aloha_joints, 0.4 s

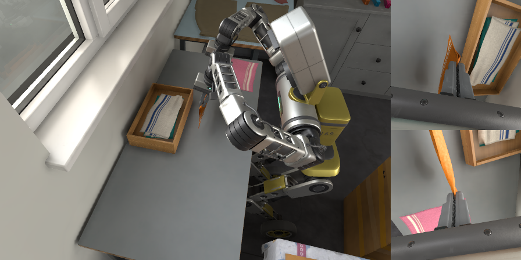R joints 124 53 -90 118 -73 101 -16, 378 -204 198, 24 -4 -97, 96 -13 24, 2. L joints 129 17 -99 98 -66 84 -20, 407 7 199, 25 -3 -97, 96 -14 25, 2. Torso joints 240. Base. Camera 367 723 931, 6 -62 -78, -100 -10 0
[2.258, 0.301, -1.730, 1.711, -1.154, 1.463, -0.352, 0.02, 2.156, 0.924, -1.563, 2.054, -1.267, 1.757, -0.286, 0.02, 0.240, 0.000, 0.000, 0.000]

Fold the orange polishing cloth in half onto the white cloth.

[2.263, 0.390, -1.754, 1.694, -1.298, 1.415, -0.439, 0.00, 2.148, 0.783, -1.562, 1.948, -1.425, 1.700, -0.279, 0.01, 0.240, 0.000, 0.000, 0.000]
